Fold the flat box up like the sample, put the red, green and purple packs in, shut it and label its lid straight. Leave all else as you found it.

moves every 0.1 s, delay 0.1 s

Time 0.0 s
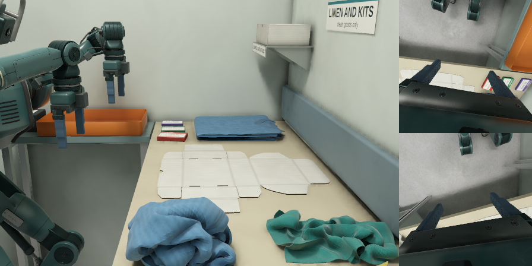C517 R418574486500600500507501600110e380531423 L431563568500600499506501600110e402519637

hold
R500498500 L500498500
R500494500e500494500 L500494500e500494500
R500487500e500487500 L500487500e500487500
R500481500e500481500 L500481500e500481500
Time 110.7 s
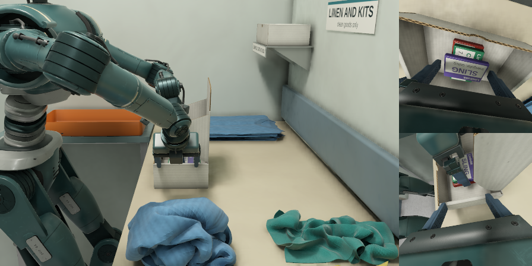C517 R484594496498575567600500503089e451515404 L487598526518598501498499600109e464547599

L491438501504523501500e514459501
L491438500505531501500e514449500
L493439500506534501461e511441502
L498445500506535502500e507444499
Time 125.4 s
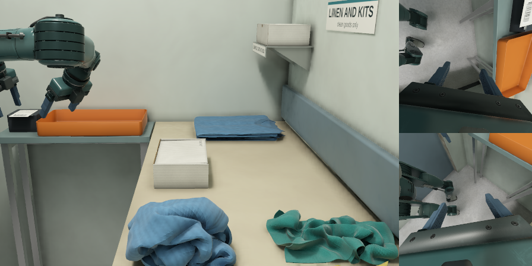C517 R394565527445576535555501584089e435509434 L338572570505595532534468588070e277514599

L476486539524483494500e495468498
L476486538524483494500e498462497
L479488533521485495500e502470496
L483490526517488496500e504478496
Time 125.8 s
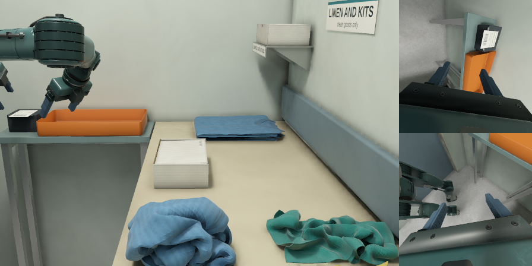C517 R394565526445576535555501584089e435509434 L328566586501577564508436576070e273502598

L490494516510493497500e504485496
L496497507504497499500e503490497
L499499501501499500500e503494498
hold
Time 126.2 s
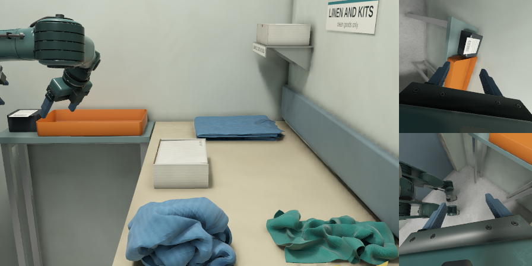C517 R394565527445576535555501584089e435509434 L323563594497565576497424565070e274495597

hold
hold
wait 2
L500499500
hold
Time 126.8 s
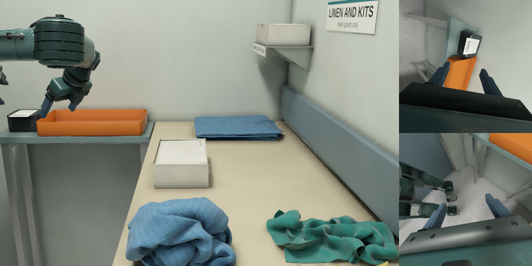C517 R394565527445576535555501584089e435509434 L323563594496565576497424564070e275495597

hold
hold
L497515514507500500464
L494530527514500500500
L492538533516500501500
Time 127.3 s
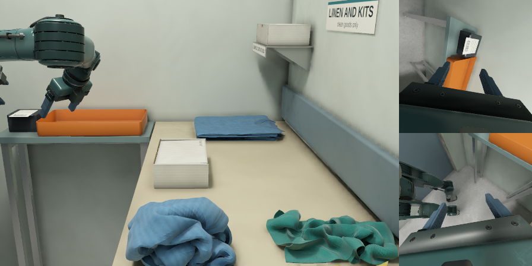C517 R394565526445576535555501584089e435509434 L322565596496562579497421562066e275496597

L493537533516501501500
L493536532517501501500e514528501
L493535533516501500500e510534500
L495529532512500500500e494533502
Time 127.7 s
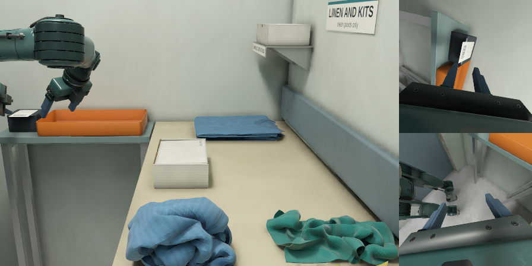C517 R394565526445576535555501584089e435509434 L319581610496541591498409541034e280508598

L496521529506500500500e484528502
L497513527503500500500e480519502
L499507524e479512502
L499503520e481510501
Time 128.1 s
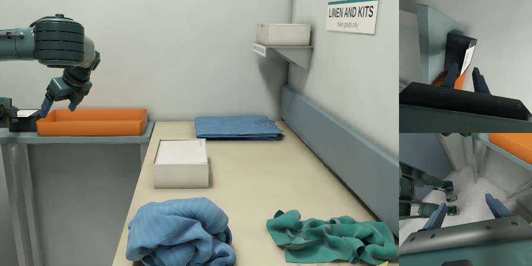C517 R394565527445576535555501584089e435509434 L317590623496530595499404530034e276519598

L500501515e483507501
L500500509e490505500
hold
hold
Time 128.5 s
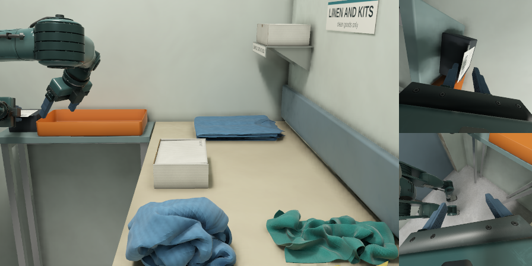C517 R394565527445576535555501584089e435509434 L317591629496530595499404530034e269523599

L500500500500500500466
hold
hold
hold
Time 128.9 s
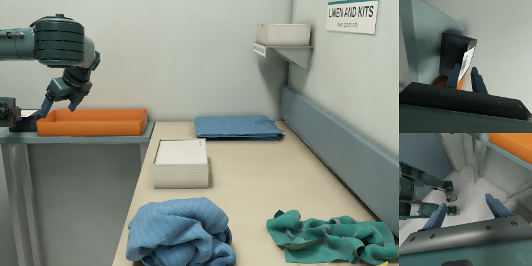C517 R394565527445576535555501584089e435509434 L317591629496530595499404530022e269523599

hold
hold
hold
hold
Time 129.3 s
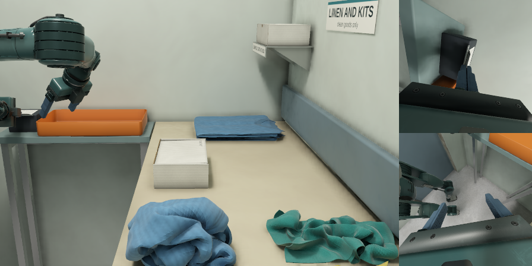C517 R394565527445576535555501584089e435509434 L317591629496529595499404529000e269523599

L500498492e496504500
L501494484e494509499
L501489475
L500483474
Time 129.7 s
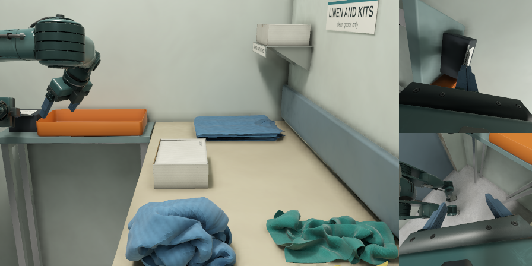C517 R394565527445576535555501584089e435509434 L317590626496530595499405530000e268525599

L501482473
L501479474500500500500
L502470474498500500500e510479502
L506463475496502500500e520458502
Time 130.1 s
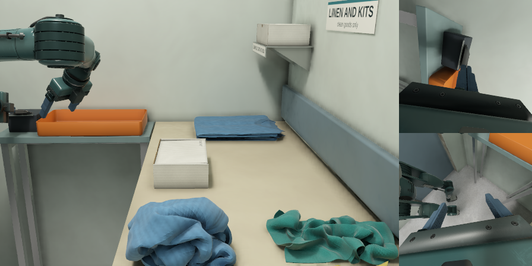C517 R394565527445576535555501584089e435509434 L317582615496530595499405530000e269524599

L522469474498510500500e528460499
L538482472500518499500e529479496
L550494471502523498500e533492494
L555500471503526498500e535496491
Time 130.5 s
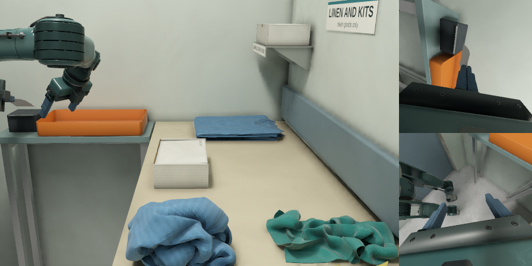C517 R394565526445576535555501584089e435509434 L326570604509533594503406533000e279511598

L558502470504528498500e534496490
L558502470504528498500e530494490
L558502469503528498500e523500491
L557503468503527498500e510513497
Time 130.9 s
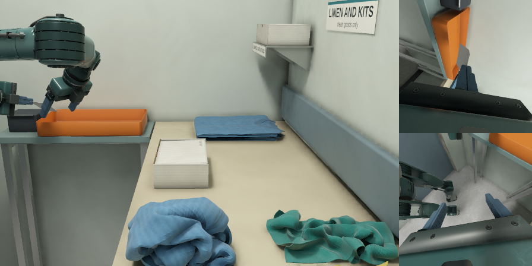C517 R394565527445576535555501584089e435509434 L350570591546527585511404525000e293509594

Re500499500 L557503467503528498500e502521500
L553502469504527498500e497523501
L542501475503522498500e497519500
L530501482502516499500e500510499
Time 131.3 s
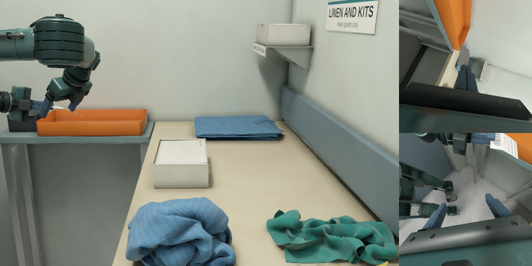C517 R394565527445576535555501584089e435509434 L374572578575522562517402515000e296516593

L517501490501509499500e502503499
L507501496500504500500
hold
hold
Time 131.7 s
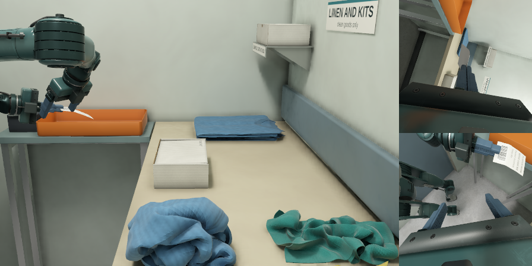C517 R394565527445576535555501584089e435509434 L383572573584520550517402510000e297519593

hold
L500500500
hold
B504497493
B510491482
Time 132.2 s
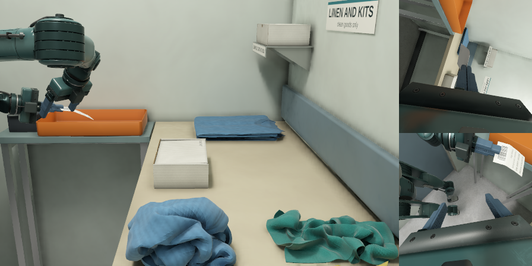C517 R394565526445576535555501584089e435509434 L383572573584520550518402510000e296518593

B518483468
L502501500500500500500 B525476457
B530471447
B534466438
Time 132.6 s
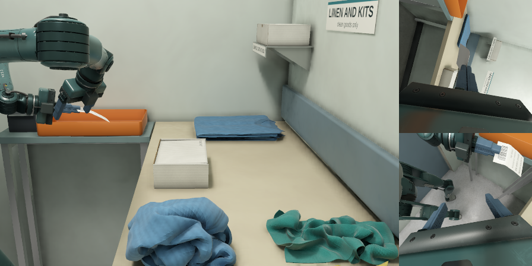C517 R409565520449576540563501578089e439509426 L402572567589520541518402508000e314518595

B537463432
B539462430
B538462431
B536464434
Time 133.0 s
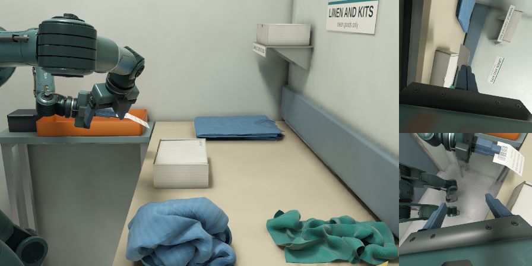C517 R437565503458576550577501564089e447509406 L440572550595520523520402505000e357518596

B533467440
B529471447
B524477457
B517484469
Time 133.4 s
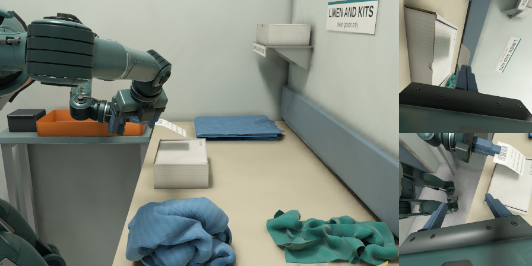C517 R458565484467576556587501550089e452509385 L469572530598520506520402501000e397518588

B510491481
hold
hold
hold
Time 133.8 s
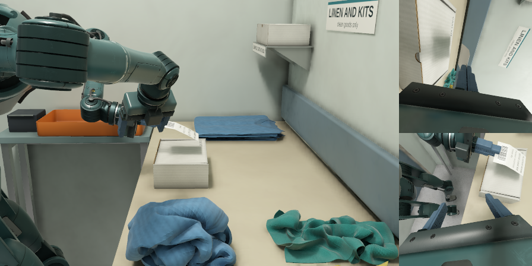C517 R462565478470576558589501546089e452509378 L475572524598520502520402500000e410518584

hold
hold
L502513503
L504525507500499500500e493527504
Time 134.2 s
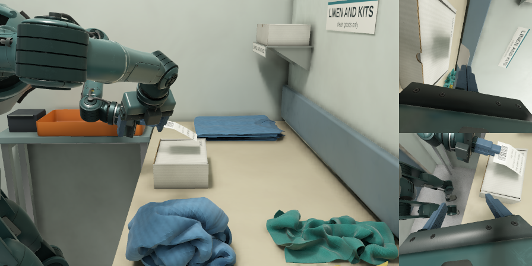C517 R462565478470576558589501546089e452509378 L475572524598520502520402500000e410518584

L503529506e491532505
L502524502e492529502
L499519499e494522500
L498515500e494518500
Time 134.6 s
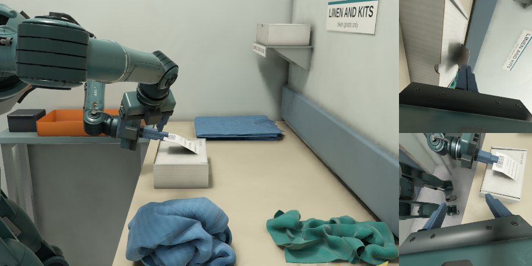C517 R462565478470576558589501546089e452509378 L476584526598520503520402500000e407530585

L497513500e496512500
L496511500
L497508499500500502500
L498505500500500504500
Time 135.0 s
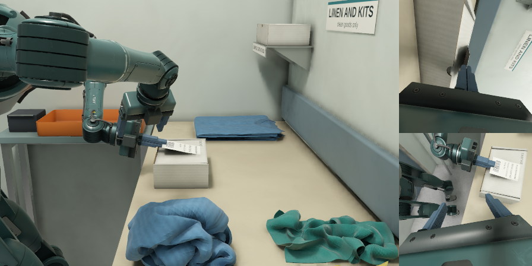C517 R462565478470576558589501546089e452509378 L475589526598521502521402500000e405536585

L500503500500500504500
hold
L500500500
hold
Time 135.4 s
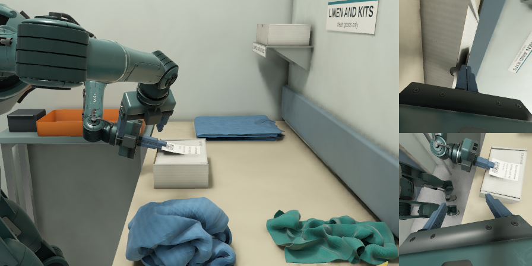C517 R462565478470576558589501546089e452509378 L475590526597525503525403500000e405535585

hold
hold
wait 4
L500497500500500500513
L500495500
